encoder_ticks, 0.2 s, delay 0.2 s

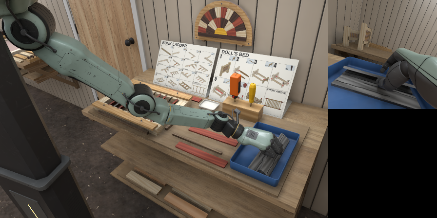R joints 56 35 32 -82 -33 121, 422 -687 872, 22 -52 -83, -35 -83 43, 11, tips 20 34 148, 21 77 150, 8 52 88, -13 48 79. Torso joints 770. Camera -413 -659 1642, 73 40 -56, 41 -91 -12
2680,2442,2410,1110,1668,3425,11,20,34,148,21,77,150,8,52,88,-13,48,79,770

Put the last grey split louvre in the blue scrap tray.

2674,2396,2533,1219,1646,3295,11,20,35,148,21,77,150,8,53,90,-13,48,80,770
